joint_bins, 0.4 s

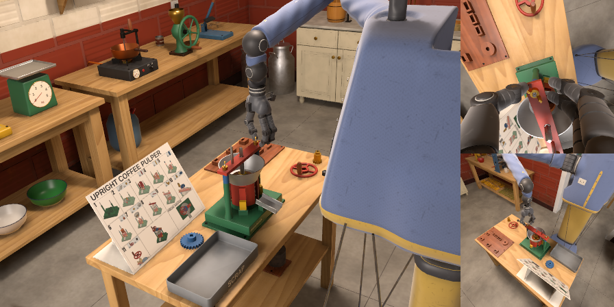R joints 112 54 -124 129 -70 0 5, 577 -314 265, 0 0 -100, -92 40 0, 36, tips 0 -28 176, 15 30 178, -15 31 178. Torso joints 799. Base. Camera -177 1094 1057, 47 -75 -47, -86 -50 -6

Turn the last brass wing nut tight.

133 129 131 130 124 134 129 45 128 126 128 128 128 128 128 128 128 128 128 128 128
